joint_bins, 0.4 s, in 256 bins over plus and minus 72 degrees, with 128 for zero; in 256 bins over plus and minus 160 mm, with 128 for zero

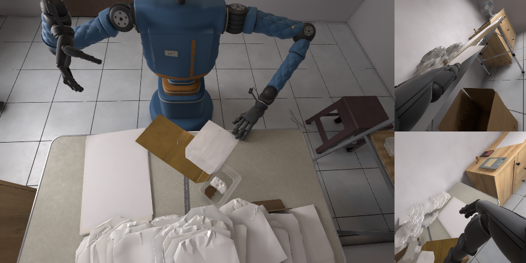R joints 39 66 27 137 -96 97 -60, 467 -331 1054, 48 75 -45, 65 -65 -40, 96, tips 17 -13 122, 29 106 124, 6 107 125, -18 107 121. L joints 112 79 -134 116 65 1 8, 517 302 704, 27 -24 -93, -70 61 -36, 28, tips 57 -103 74, 33 -142 97, 6 -153 101, -22 -144 97. Torso joints 187. Camera 952 -17 1587, -43 9 -90, 7 100 6

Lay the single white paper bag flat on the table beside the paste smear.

128 128 128 128 128 128 128 255 128 128 128 128 128 128 128 128 128 128 128 128 143 128 111 124 68 134 189 69 128 128 128 128 128 128 128 128 128 128 128 128 128
